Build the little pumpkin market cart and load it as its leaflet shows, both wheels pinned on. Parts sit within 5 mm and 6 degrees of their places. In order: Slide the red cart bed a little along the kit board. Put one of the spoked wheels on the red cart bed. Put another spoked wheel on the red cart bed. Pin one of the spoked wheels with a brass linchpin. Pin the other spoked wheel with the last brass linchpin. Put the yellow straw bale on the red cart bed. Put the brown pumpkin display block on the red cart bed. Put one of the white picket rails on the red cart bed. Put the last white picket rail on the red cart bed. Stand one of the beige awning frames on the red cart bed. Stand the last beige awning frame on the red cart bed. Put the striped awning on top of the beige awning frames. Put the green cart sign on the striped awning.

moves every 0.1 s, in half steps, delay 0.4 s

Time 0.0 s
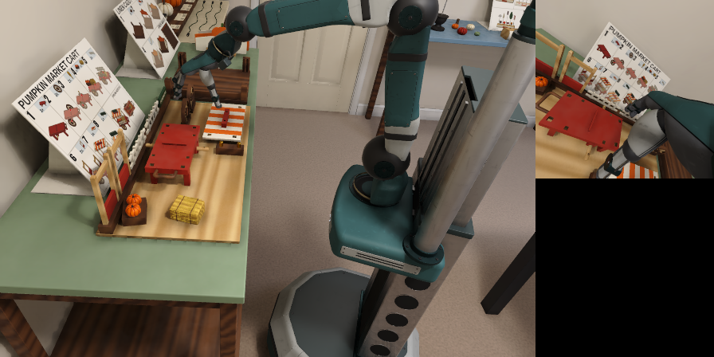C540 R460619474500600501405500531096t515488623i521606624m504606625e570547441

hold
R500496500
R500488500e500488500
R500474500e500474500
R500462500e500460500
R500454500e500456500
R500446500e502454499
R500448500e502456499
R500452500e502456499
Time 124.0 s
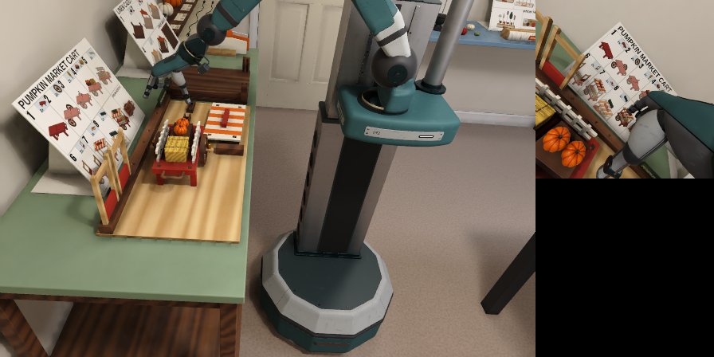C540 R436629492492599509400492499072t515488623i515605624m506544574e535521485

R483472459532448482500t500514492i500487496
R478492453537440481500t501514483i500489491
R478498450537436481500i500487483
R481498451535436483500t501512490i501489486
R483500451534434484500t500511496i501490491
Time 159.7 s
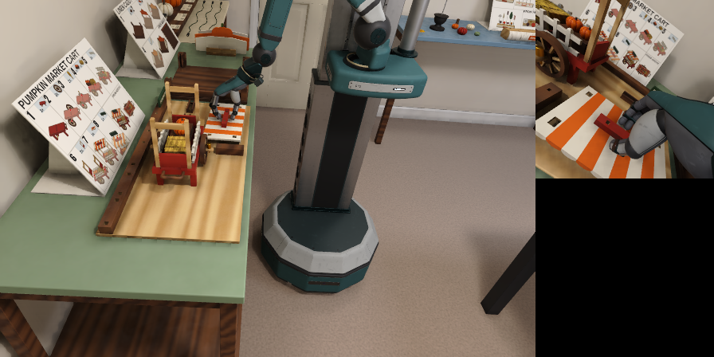C540 R475661528499599485400500505030t515524625i521569625m504570625e531526541

Rt500506500m500495500
Rt500505500i500496501m500495500
Rt500505500i500496501m500495500
Rt500505500i500495500m500495500
Rt500500499i500493500m500494500
Ri500493499m500500499
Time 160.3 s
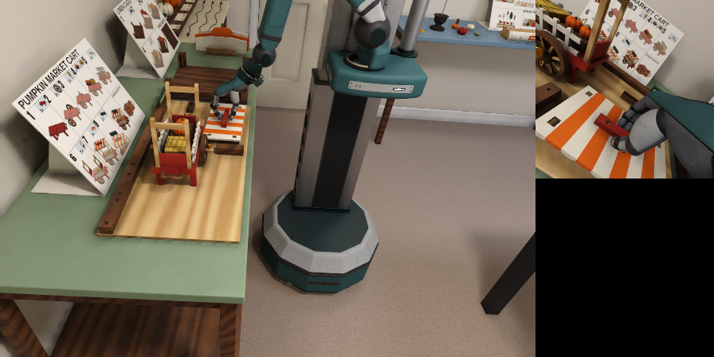C540 R475661528499599485400500505020t515530625i521565625m504565625e531526541

Rt500507498i500496498m500498498
Rt501515496i500496497m500498498
Rt502521494i500493497m500495498
Ri500490497m500494498
R500488500t502517495
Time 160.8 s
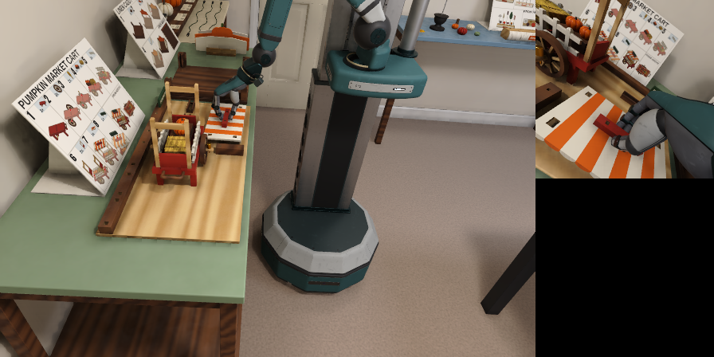C540 R475661528499599485400500505014t515530625i521558626m504560625e531526541

R500470500
R500444500i499489496m500493497
R501418502
R500398500
R500386500
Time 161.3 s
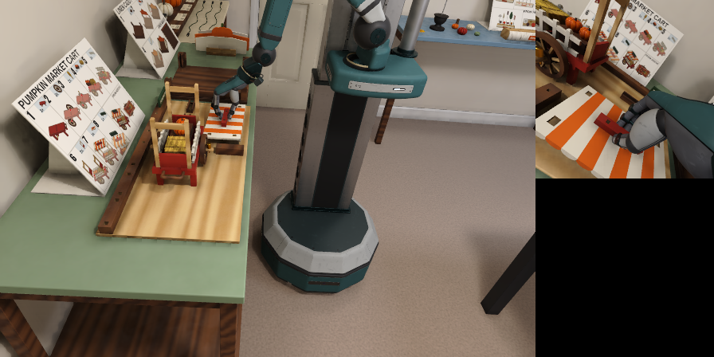C540 R475660528499599485400500505011t515534624i522560626m504561625e531525541

R502380499500500500500
R502378499
R500376500
R499376498
R499388498
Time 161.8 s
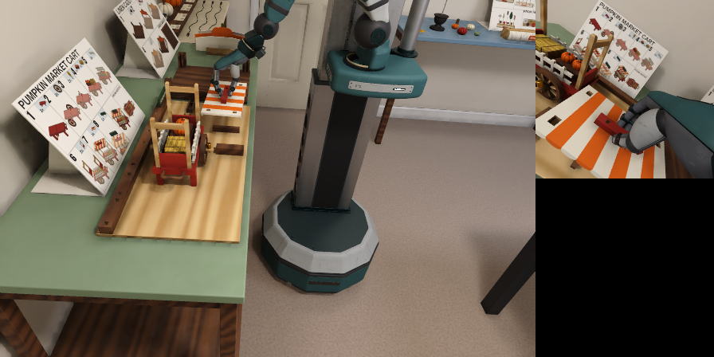C540 R475636528499599485400500505011t515534625i522560626m504560625e550513544

R499408498
R500438500
R500470500
hold
hold
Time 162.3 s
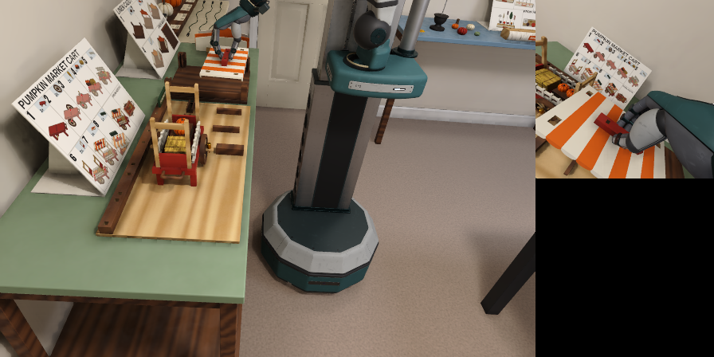C540 R475606528499599485400499505011t515534625i522560626m504560625e575505548

R499500498
hold
hold
hold
B503500500
B514500500
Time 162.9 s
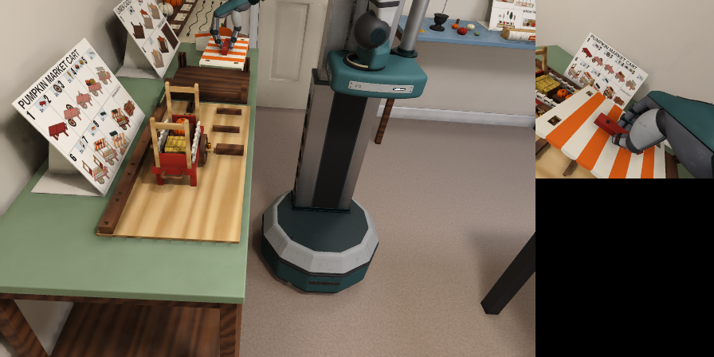C540 R475601528499599485400500505011t515534625i522560626m504560625e580505548

B529500499
B543500497
B554500496
B561500496
B563500496
B559500496
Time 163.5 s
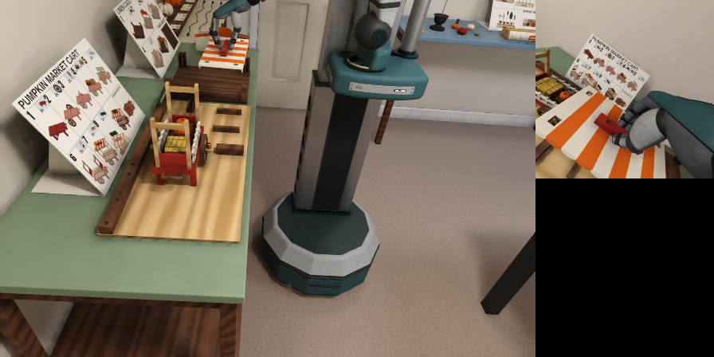C540 R475600523499599485400500505011t515534625i522560626m504560625e580505543

B552500496
B542500497
B528500498
B513500499
hold
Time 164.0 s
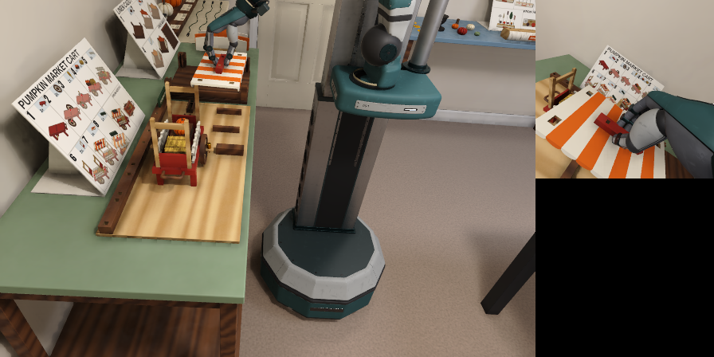C540 R474601493499599486400500506011t515534625i522560626m504560625e579505513

hold
hold
hold
hold
hold
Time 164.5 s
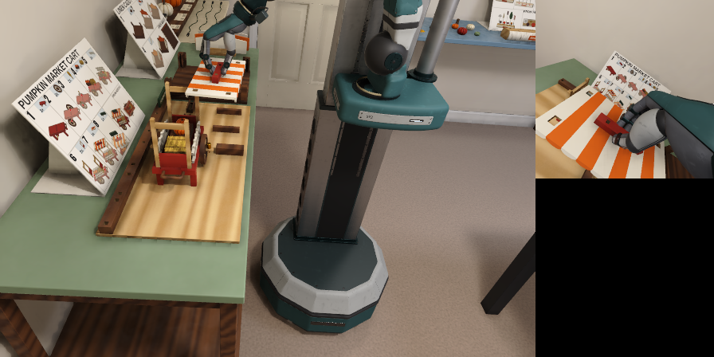C540 R473601482499599485400500507011t515534625i522560626m504560625e579505501

R477500489500498500500
R452502476500496500500m501492496
R426506461502492499500
R412508454502490499500
R408512450501490502500
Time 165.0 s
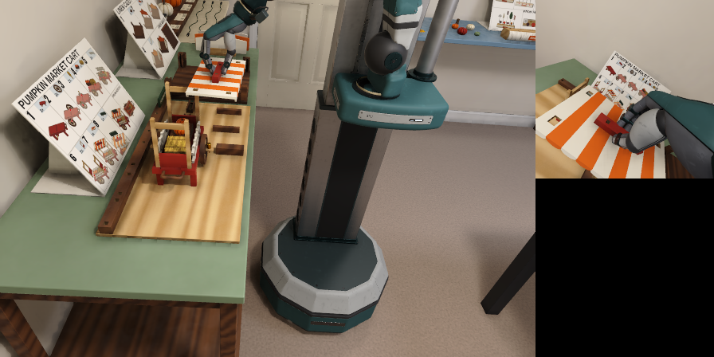C540 R473601482499599485400500507011t515534625i522560626m504560625e579505501

R415520455501492502500
R444536469
R473546484
R493532495500498503500
R499512498
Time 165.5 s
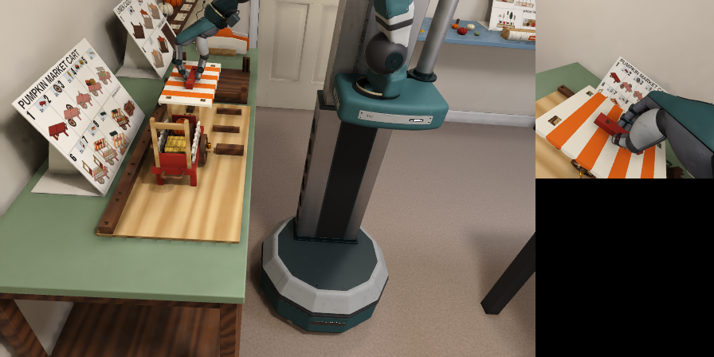C540 R455602473501599487400501500011t516534625i522560625m505560625e560508497

R500502500
hold
hold
hold
hold
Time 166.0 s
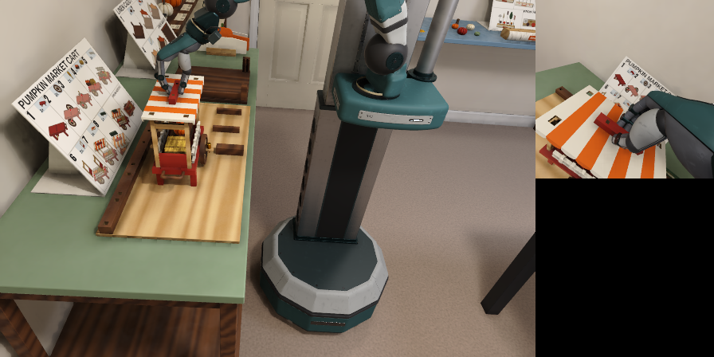C540 R447610469500599487400500497011t516534625i522560625m505560625e550513495

hold
R500502500500500497500
R499506498500500494500
R499510498
R500514500
R503516500
R500518500
R500514500
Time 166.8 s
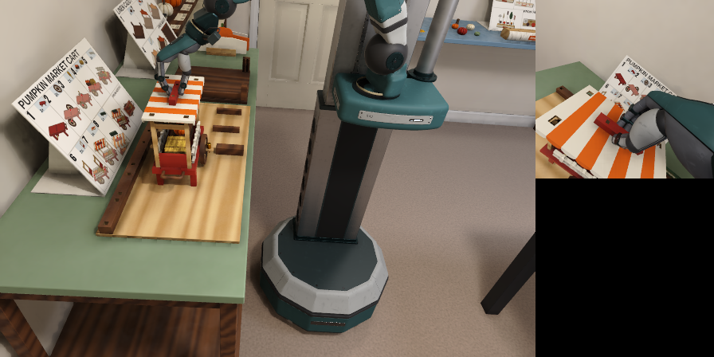C540 R447611469502599487400502498011t516534625i522560625m505560625e549513494

hold
hold
R500500500
hold
hold
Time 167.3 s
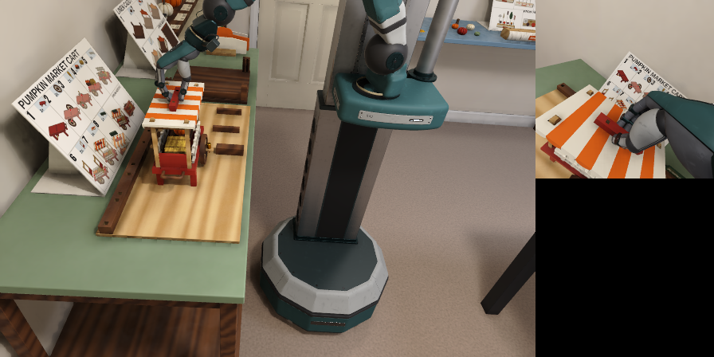C540 R447615469503599487400502498011t516534625i522560625m505560625e547514494

hold
R500502500t501509498i499495499m500497499
Rt500499500i500499500m500499500
Rt500498500i500502500m500502500
Rt500496500i500504500m500504500
Rt500493500i500508500m500508500
Rt500494499
Rt500496499i500504499m499503500
Rt500499499
R501486502
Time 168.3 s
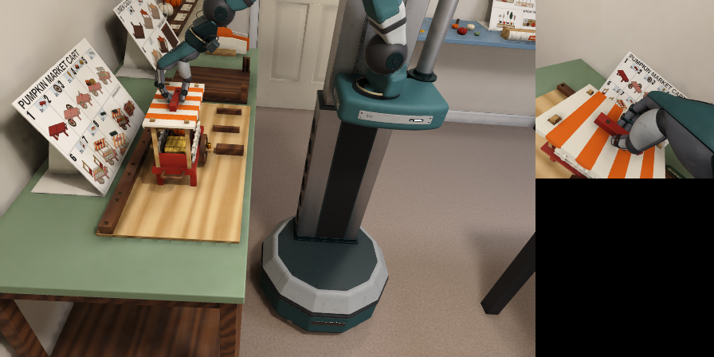C540 R447615469503599487400502498016t516531625i521562626m505562625e547514494

R500462503
R501446526503502500500
R504444563507502502500i500499501
R506464595511504504500
R506496617514504504500
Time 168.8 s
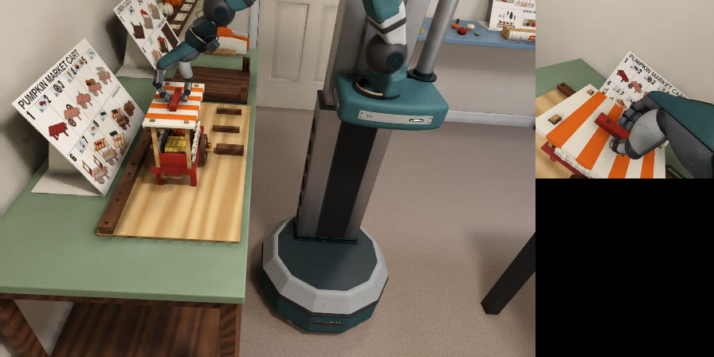C540 R447614469503599487400502498027t516526624i521568625m504567625e547514494

R500524625515504502500
R490538625515504502500
R480546623515504502500
R469550620515502502500
R458554616517502501500
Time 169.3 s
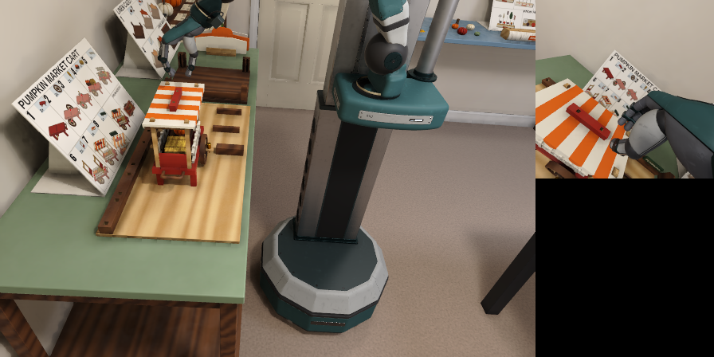C540 R448605486500600494400500500027t516526624i521567626m504567625e554510499

R449558611514502501500
R443562605514500501500
R437564601514500501500
R434564598511500501500
R433564596511500501500
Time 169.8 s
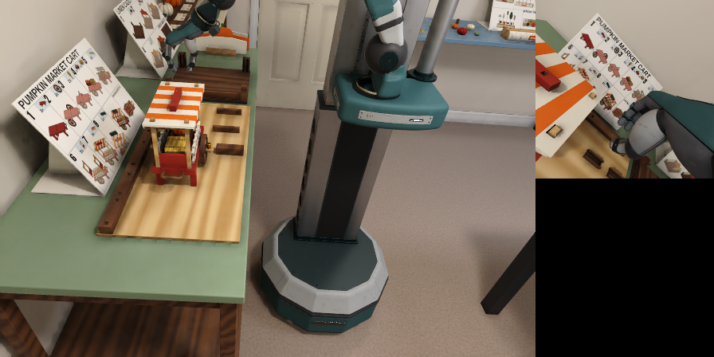C540 R442616516499600507400498503026t516526624i521567626m504567625e545515506

R434568592511500501500
R438572584510498502500
R453576562507500502500
R474576534504500502500
R492560512
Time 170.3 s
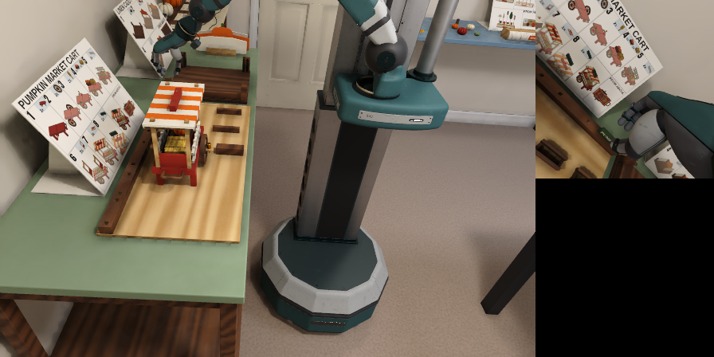C540 R427632541499598517400499503026t516526624i521567626m504567625e526530517

R500532503
R500510500
hold
hold
hold
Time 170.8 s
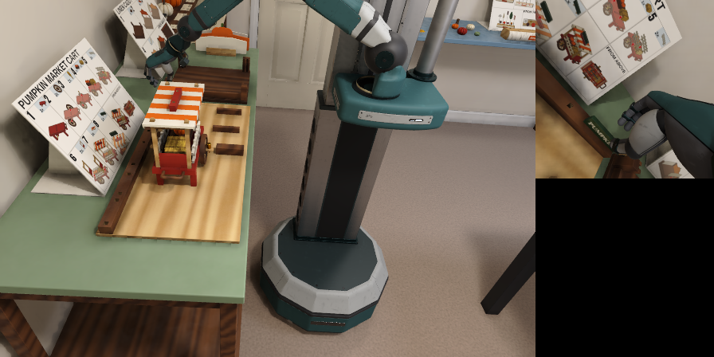C540 R417650555500598522400499503026t516526624i521567626m504567625e515547524

R499520498i500498499m500501500
R497540497501498502500t500504500i500496499m500499500
R496544498t500502501i500499500m500498501
R497530500t500504500i500497500m500499500
R500514500t499499500i500501500
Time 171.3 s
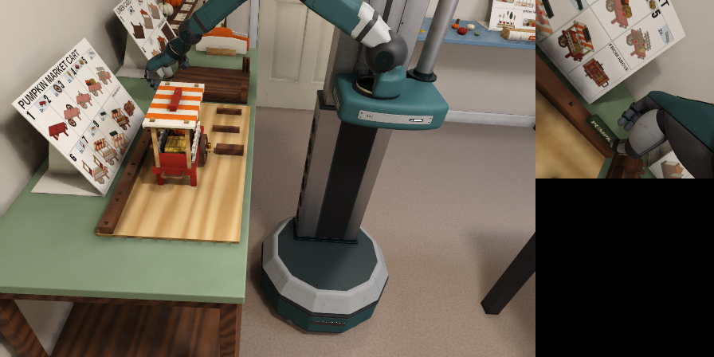C540 R417651555499597522400498503026t516526624i521567626m504567625e515548524

Rt499500500m500499500
hold
hold
hold
hold
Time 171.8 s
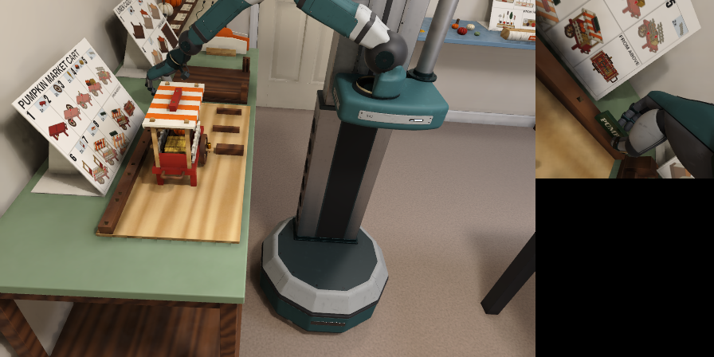C540 R416659555498597523400498502022t515529624i521564625m504566625e512553525

R501500502
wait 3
Rt500505500i500496500m500495500
hold
Rt500505500m500495500
Rt500505500i500496500m500495500
Rt500505500i500496500m500495500
Rt500505500i500496500m500495500
Rt500505500i500496500m500494500
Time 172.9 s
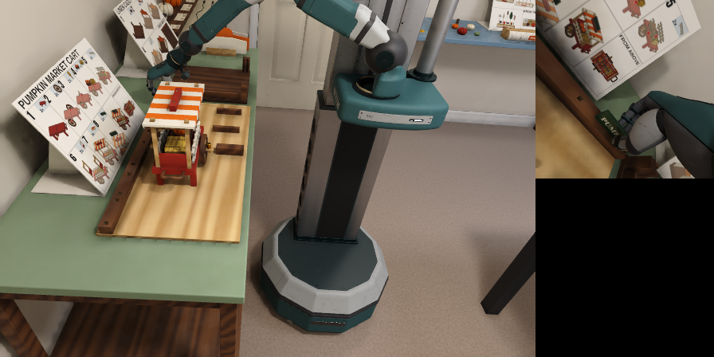C540 R417659555498597523400498502015t515532625i521562625m504561625e512553525

Rt500500499i500496500m500500499
Rt500500499i500495500m500500499
Rt501507498i499498499m500496498
Rt501514496i499496498m500494498
Rt502520494i499493496m500493497
